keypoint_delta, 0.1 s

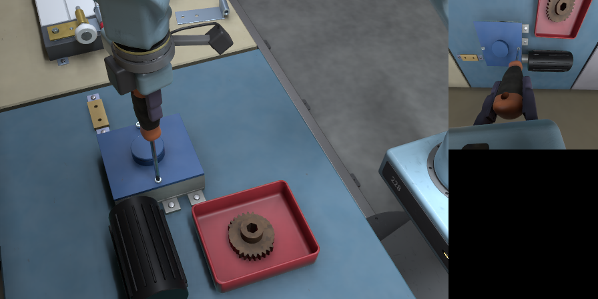R -90 465 434, -1 100 1, 56 1 -83, 33. Camera 698, 0 78 62, 100 0 0

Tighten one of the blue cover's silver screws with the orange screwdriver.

R492504497525500498475500502
